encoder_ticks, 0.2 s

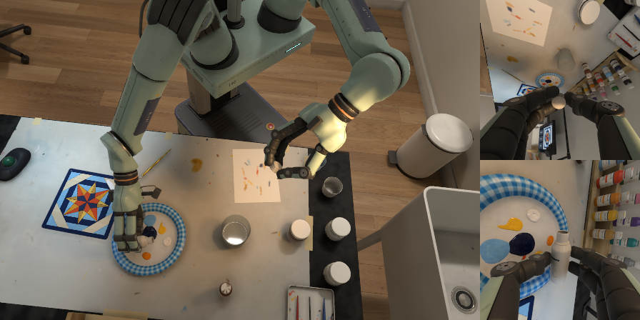R joints 16 38 -58 116 115 47 -142, 452 -744 815, 57 -40 -71, 53 -48 70, 26, tips 0 -24 176, 15 24 177, -15 24 177. L joints -50 73 -40 33 32 93 165, 597 -381 1060, -12 -64 -76, 97 -23 4, 10, tips 0 19 176, 15 -10 177, -15 -18 178. Torso joints 446. Camera 765 -688 1693, -33 34 -88, 64 77 6
2229,2478,1391,3364,3352,2587,433,26,0,-24,176,15,24,177,-15,24,177,1481,2884,1591,2422,2411,3110,3921,10,0,19,176,15,-10,177,-15,-18,178,446

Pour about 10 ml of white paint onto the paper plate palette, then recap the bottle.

2218,2482,1383,3368,3368,2583,420,11,0,6,161,15,0,168,-15,-1,168,1481,2884,1591,2423,2411,3110,3920,0,0,-1,167,15,0,172,-15,2,169,446
